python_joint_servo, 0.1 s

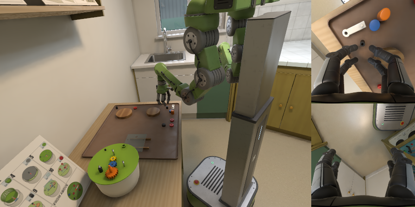R joints 48 -38 50 106 108 162 -30, 251 -385 85, 0 0 -100, 0 100 0, 126, tips 18 -74 147, 18 74 147, -18 74 147, -18 -74 147. L joints -13 -19 47 84 123 145 58, 424 119 53, 0 0 -100, -22 98 0, 25, tips 18 21 146, 18 -20 147, -18 -20 146, -18 20 146. Torso joints 782. Base. Camera -328 855 647, 66 -57 -49, -70 -71 -12
right.servo_j([0.832, -0.664, 0.869, 1.845, 1.885, 2.820, -0.518])
right.gripper.move(0.126)
right.move_thumb(0.018, -0.074, 0.147)
right.move_index(0.018, 0.074, 0.147)
right.move_middle(-0.018, 0.074, 0.147)
right.move_ring(-0.018, -0.074, 0.147)
left.servo_j([-0.220, -0.336, 0.819, 1.460, 2.139, 2.529, 1.009])
left.gripper.move(0.025)
left.move_thumb(0.018, 0.021, 0.146)
left.move_index(0.018, -0.020, 0.147)
left.move_middle(-0.018, -0.020, 0.146)
left.move_ring(-0.018, 0.020, 0.146)
torso.move(0.782)
base.move(0.000, 0.000, 0.000)

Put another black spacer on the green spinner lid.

left.servo_j([-0.224, -0.328, 0.798, 1.464, 2.154, 2.510, 1.027])
left.move_thumb(0.018, 0.020, 0.147)
left.move_index(0.018, -0.020, 0.146)
